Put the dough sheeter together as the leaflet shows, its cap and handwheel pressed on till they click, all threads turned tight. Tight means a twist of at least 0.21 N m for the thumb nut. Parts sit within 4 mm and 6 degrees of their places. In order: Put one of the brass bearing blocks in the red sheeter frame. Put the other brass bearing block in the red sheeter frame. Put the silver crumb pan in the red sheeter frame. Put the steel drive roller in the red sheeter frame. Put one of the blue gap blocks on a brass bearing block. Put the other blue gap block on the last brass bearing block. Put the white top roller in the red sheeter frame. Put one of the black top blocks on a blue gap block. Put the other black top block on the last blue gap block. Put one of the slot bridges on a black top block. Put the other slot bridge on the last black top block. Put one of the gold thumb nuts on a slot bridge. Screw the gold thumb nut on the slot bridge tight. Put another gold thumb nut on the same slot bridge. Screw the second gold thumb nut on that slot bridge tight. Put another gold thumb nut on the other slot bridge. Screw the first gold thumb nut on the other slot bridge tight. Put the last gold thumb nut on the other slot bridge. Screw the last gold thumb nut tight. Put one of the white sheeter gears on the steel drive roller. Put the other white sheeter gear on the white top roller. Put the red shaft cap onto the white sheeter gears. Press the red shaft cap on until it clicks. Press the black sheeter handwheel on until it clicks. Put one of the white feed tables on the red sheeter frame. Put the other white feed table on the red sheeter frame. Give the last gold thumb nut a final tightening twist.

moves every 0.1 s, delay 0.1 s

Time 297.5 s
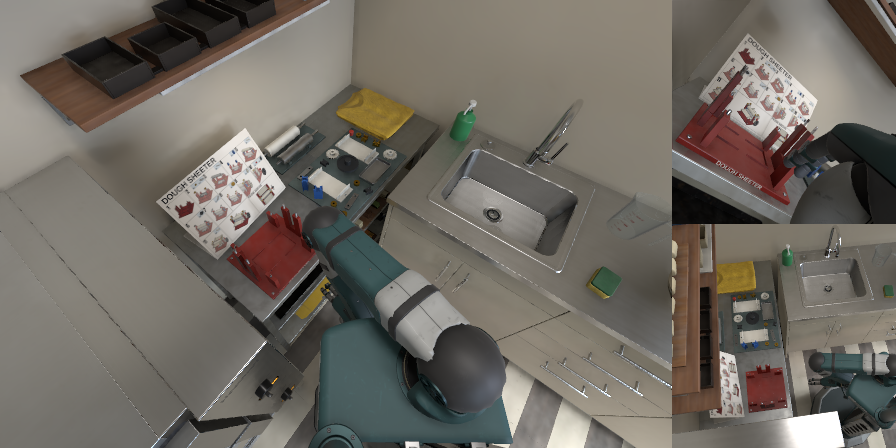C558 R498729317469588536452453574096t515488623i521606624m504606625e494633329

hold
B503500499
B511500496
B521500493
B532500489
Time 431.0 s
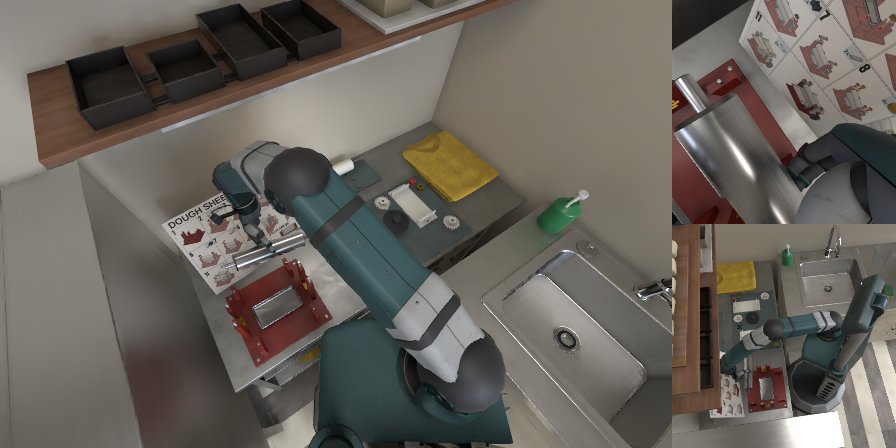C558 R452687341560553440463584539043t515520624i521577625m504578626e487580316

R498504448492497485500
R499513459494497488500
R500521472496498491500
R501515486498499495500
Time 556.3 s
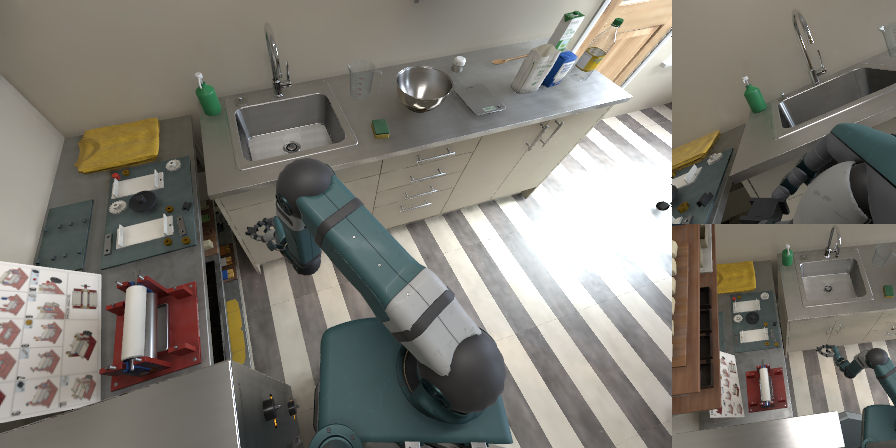C558 R434700367410543511513500599010t516529624i516563626m507544566e487593323

R448493486499492499500
R448493484500492500500
R449493482500492500500
R450494480500492500500
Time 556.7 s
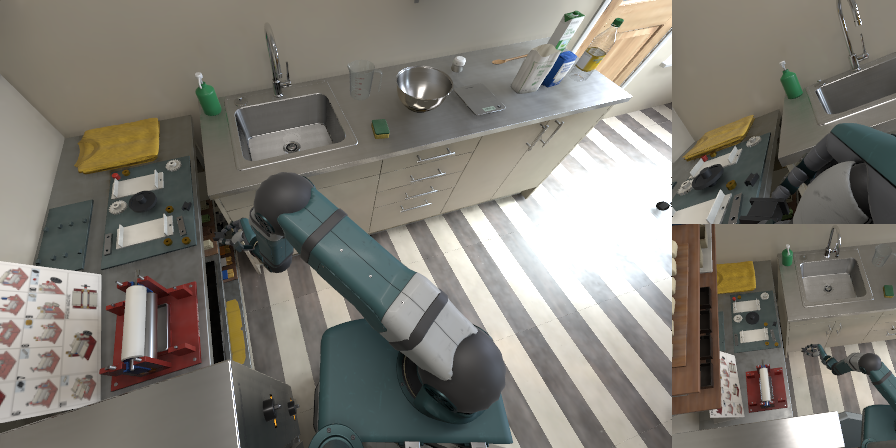C558 R410697361410543500500501600010t516529624i516563626m507544566e480593315

R450494478500492500500
R451494476500492500500
R452493474500492500500
R453494472500492500500
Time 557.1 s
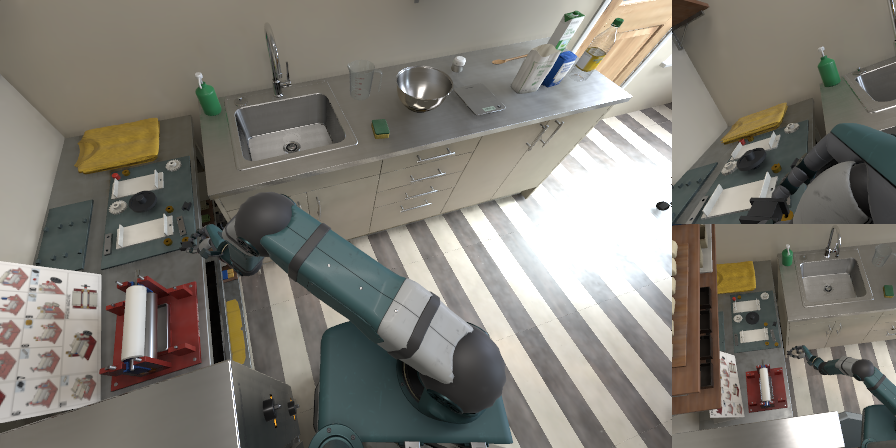C558 R388694351411543489488501599010t516529624i516563626m507544566e473595307

R455494471499493499500
R455494471499493500500
R455494471500493500500
R458497472500493500500
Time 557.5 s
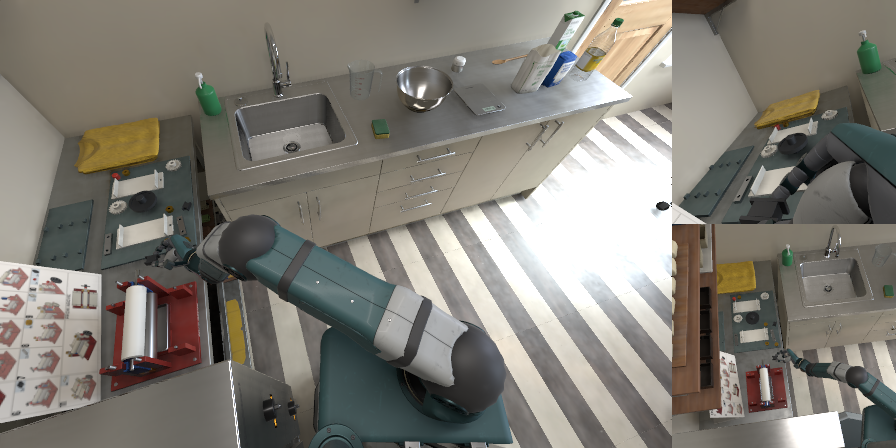C558 R368692339413543478477502597010t516529624i516563626m507544566e468600299

R468511478500495500500
R480524486500497500500
R491519494
hold
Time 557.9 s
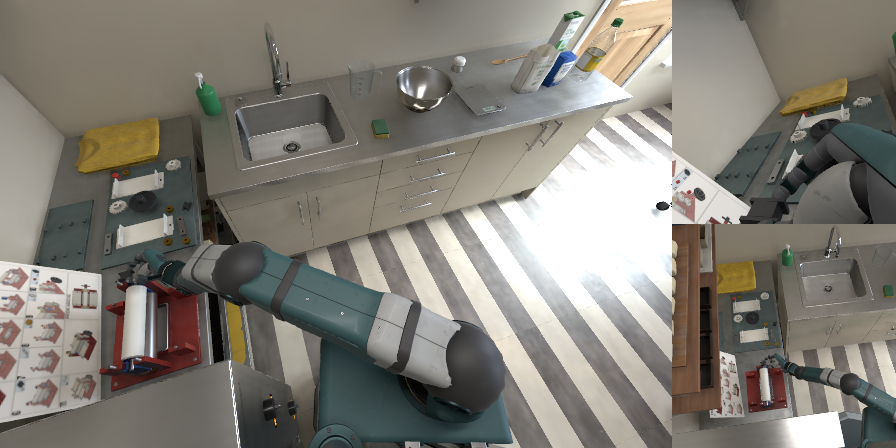C558 R354696329415544472470502595010t516529624i516563626m507544566e464611294

R502500500
hold
R500501501
R500505501501500500500
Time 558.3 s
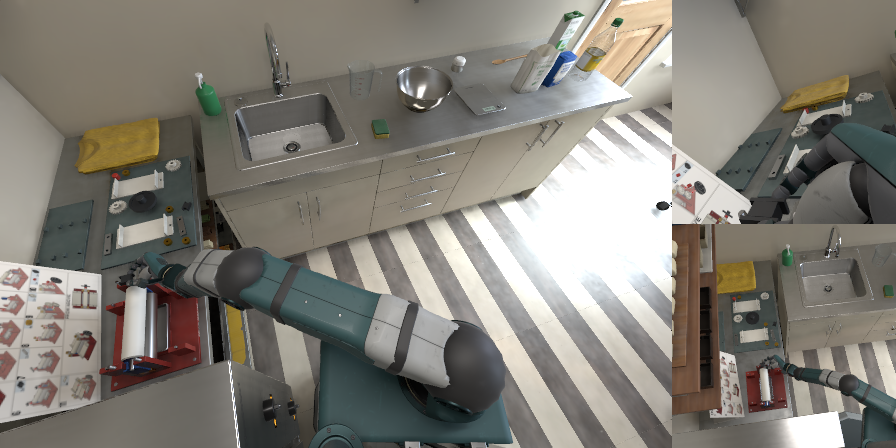C558 R353698328415544472469502595010t516529624i516563626m507544566e464613294

R502508501
R502508501501500499500
R501507500
R501506500501500500500
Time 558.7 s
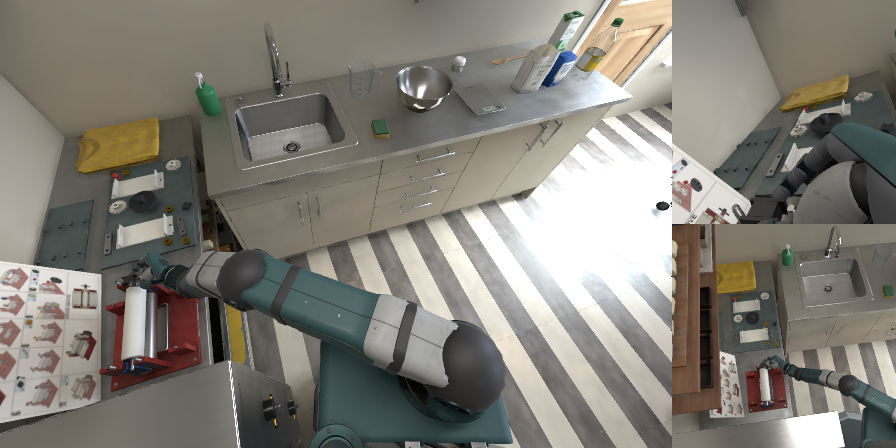C558 R354701329415545472469501595010t516529624i516563626m507544566e464615294

R500504500
R500502500
R501501500
hold
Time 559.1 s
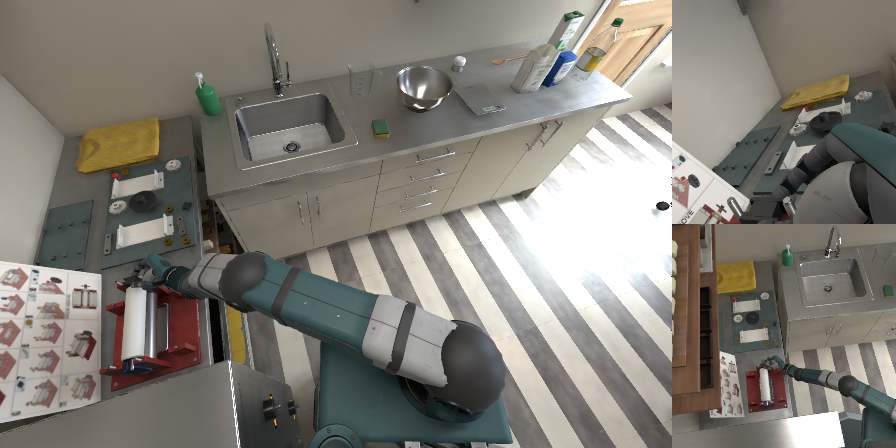C558 R353702329415545472469500595010t516529624i516563626m507544566e464617294

hold
Rt499505499i500494498
Rt500502500i500498500
Rt500499500i500501500
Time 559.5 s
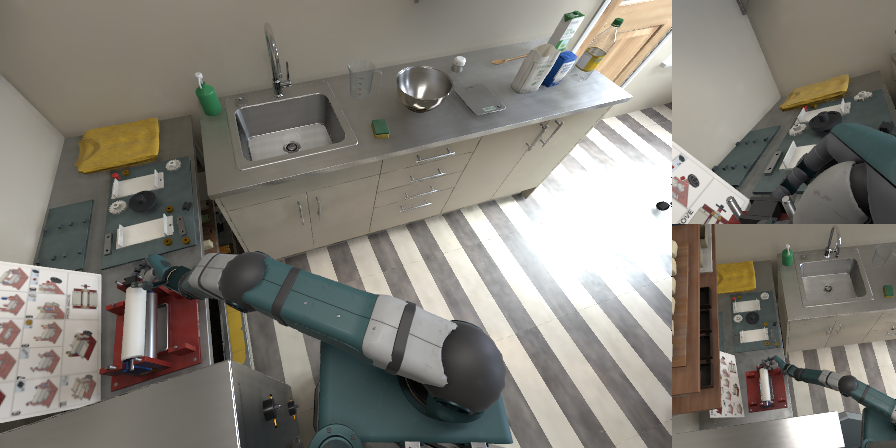C558 R354703329415545472469500595010t516529624i515563626m507544566e464617294

Rt500497500i500503500
Rt500495500i500505500
Rt499493500i500507500m500499503
Rt499494500i500504500m500500505
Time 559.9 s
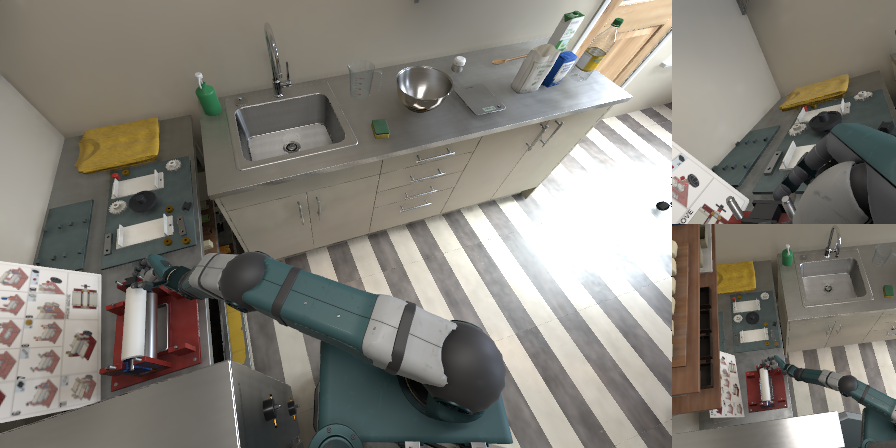C558 R354703329415545472469500595014t516526624i515566626m507544566e464617294

Rt499495499i500501499m500500506
R500499500m500500505
R500493500t499498500m500500502
R502485501t500503501m499500502
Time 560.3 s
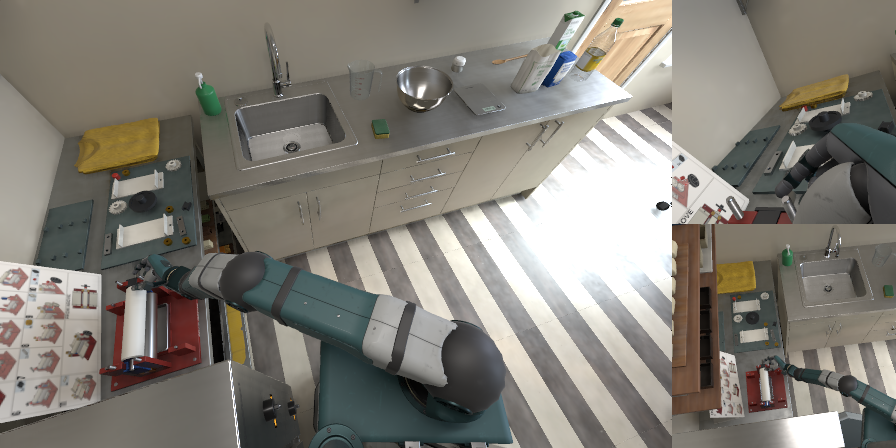C558 R354703329415545472469500595022t515520624i515570625m507543572e464617294

R510478503500501500500t500505501
R520475506500502500500t500504500
R527476508500503500500
R529481509500503500500
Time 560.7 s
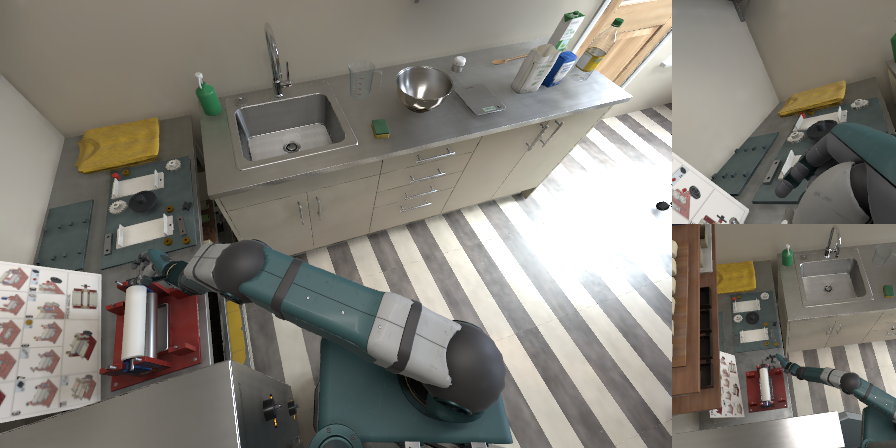C558 R358694330415545473470500596019t515523625i515570625m506543574e465606295

R519489506
hold
R500500499
hold
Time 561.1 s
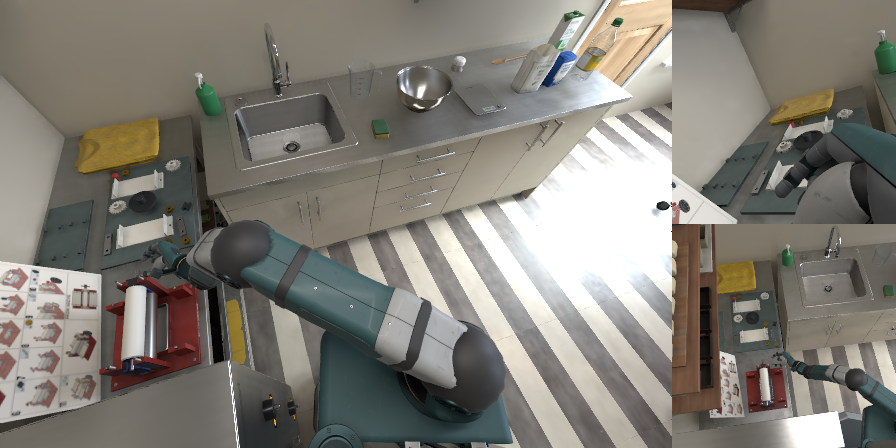C558 R366689333414545476473500596018t515523624i515570625m506543574e467597297

R503500502
R518499516503502496500
R533498530505503491500
R540498535505504489500
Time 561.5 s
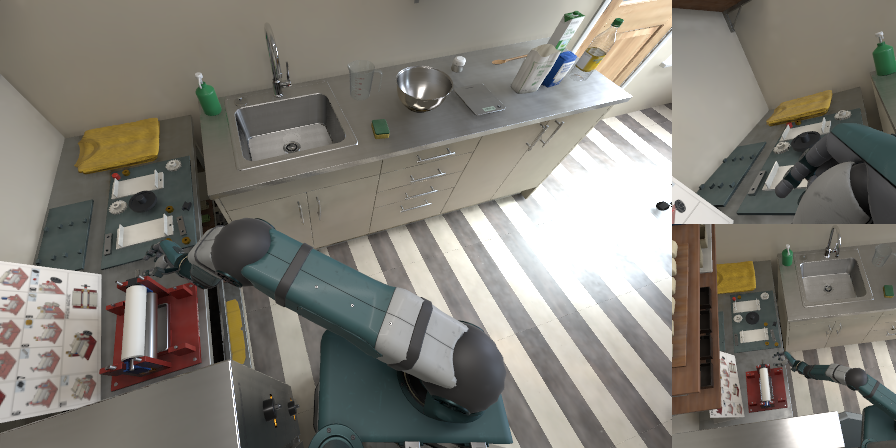C558 R369689336415547478474499597018t515523624i515570625m506543574e469595298

R541498536505504489500
R541498536505503488500
R541498537504503488500
R542498537503503488500
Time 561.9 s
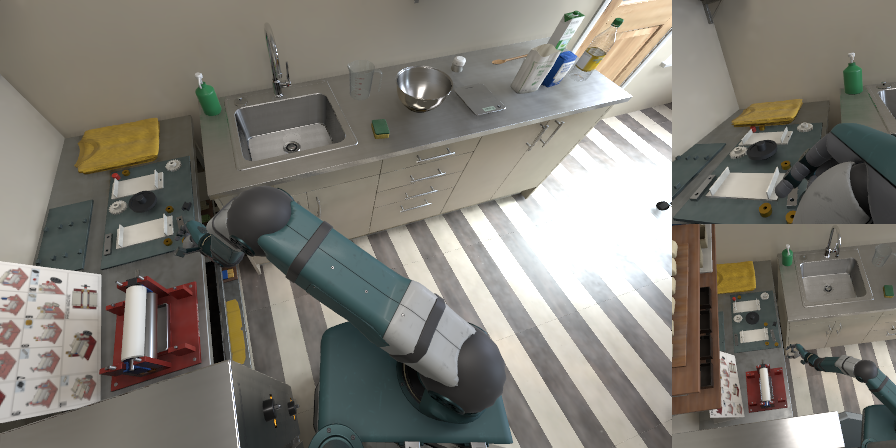C558 R387689351423562486479496598018t515523624i515570625m506543574e476586305

R542498536503503488500
R543498535503503488500
R544498533502503488500
R547498530501502488500
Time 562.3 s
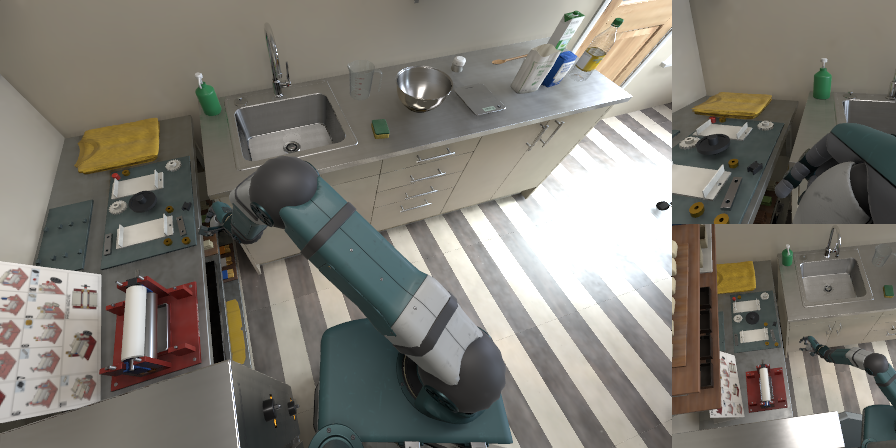C558 R405689367435575492482494598018t515523624i515570625m506543574e484579312

R548499528501502488500
R549499526501501488500
R550498524500501488500
R551499522499501488500
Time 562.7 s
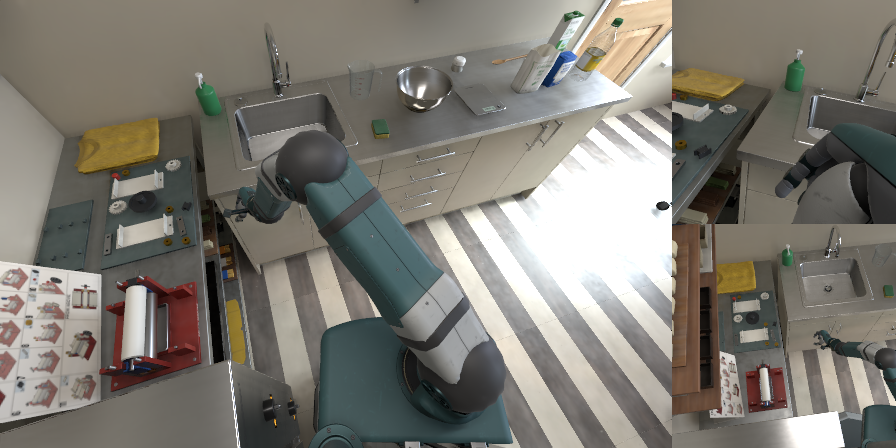C558 R426688379449586496484496599018t515523624i515570625m506543574e493573317

R551498521499501488500
R552499520498500488500
R552499519498500488500
R554499516497500489500
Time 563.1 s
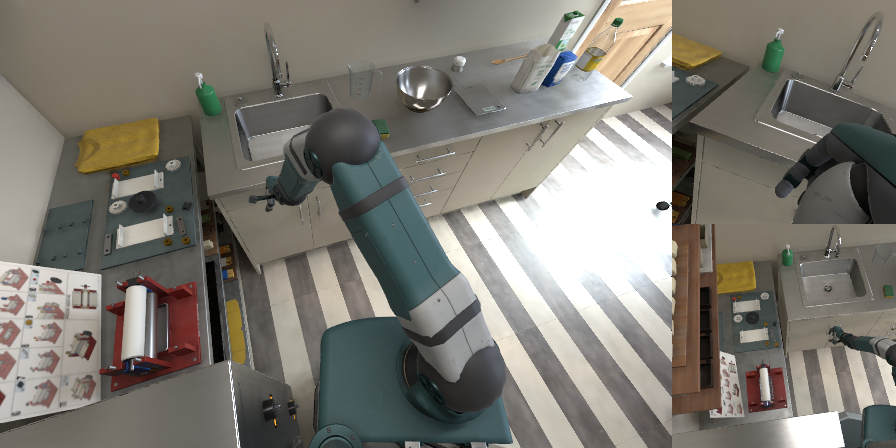C558 R449688388465593494485500599018t515523624i515570625m506543574e503568321

R554499514496500489500
R555499511496499489500
R555499508496498489500
R555499505495498490500
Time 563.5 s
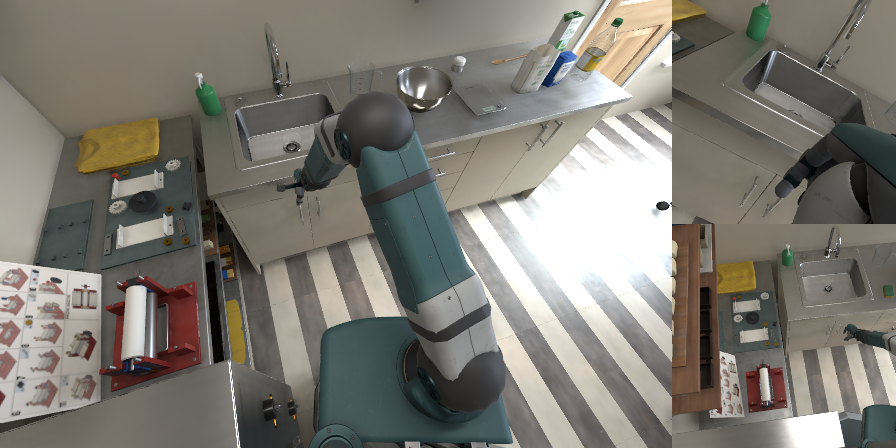C558 R472688393480597489485508599018t515523624i515570625m506543574e513564324

R555499503494498490500
R556500502493498491500
R556500502493498492500
R557499502493498492500
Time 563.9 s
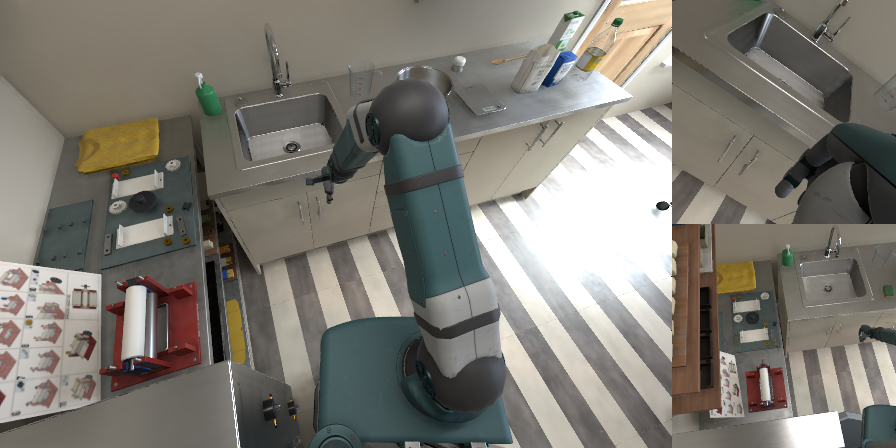C558 R496688394495598481484518597018t515523624i515570625m506543574e523561326

R553499501493498493500
R533500501495499496500
R513500501
hold
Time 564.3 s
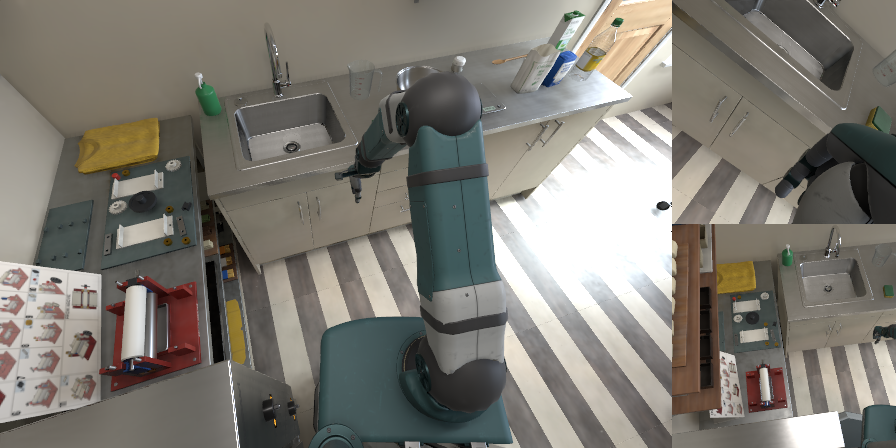C558 R516688394505596472484529594018t515523624i515570625m506543574e531561327

R500500500
hold
B504500504
B510500512
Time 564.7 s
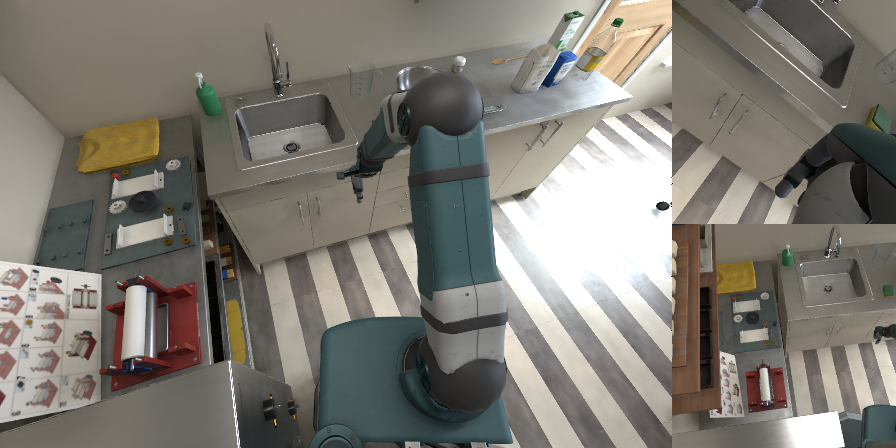C558 R517688394505596471484529594018t515523624i515570625m506543574e532561328

B518500521
B525501528
B532501536
R499500501 B538501542
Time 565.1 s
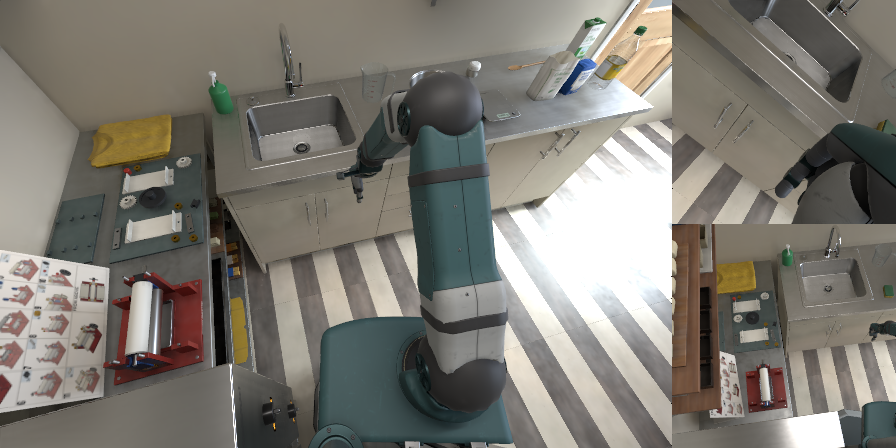C558 R517688394505596472484529594018t515523624i515570625m506543574e532561328

B544502549
R499501501 B549503557
B555503562
R499500500 B560504567
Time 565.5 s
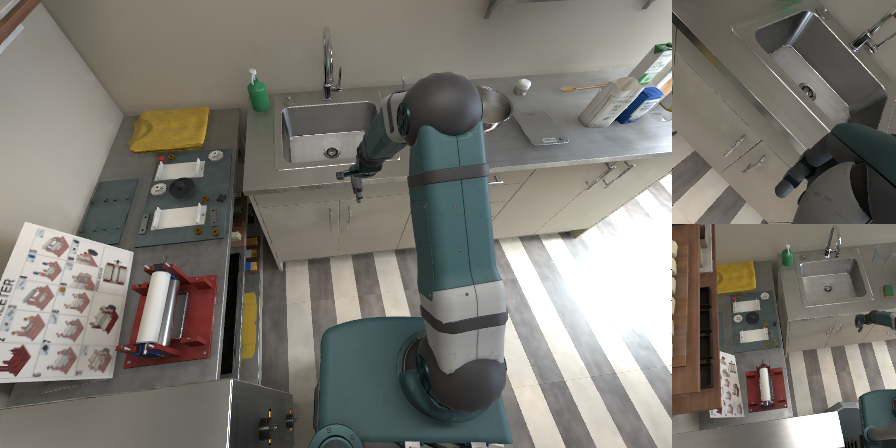C558 R516688394505596471484529594018t515523624i515570625m506543574e532561328

B563504572
B566505576
B569505578
R499500500 B570505580
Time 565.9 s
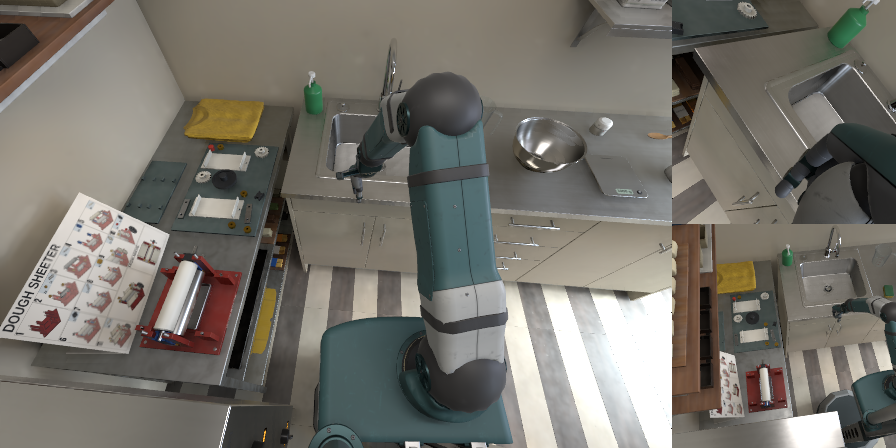C558 R516688394505596471484529594018t515523624i515570625m506543574e532561328

B571506581
B572506583
B571506580
B569505577
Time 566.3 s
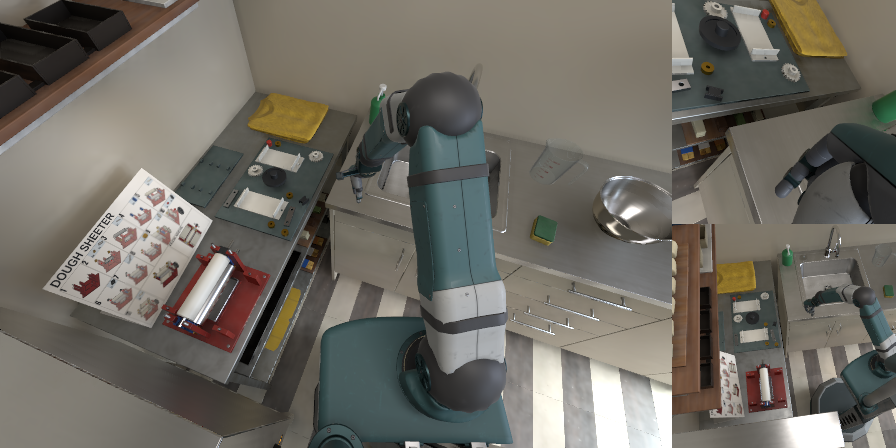C558 R516688394505596471484529594018t515523624i515570625m506543574e531561328

B568505576
B565505574
B562505571
B557504564
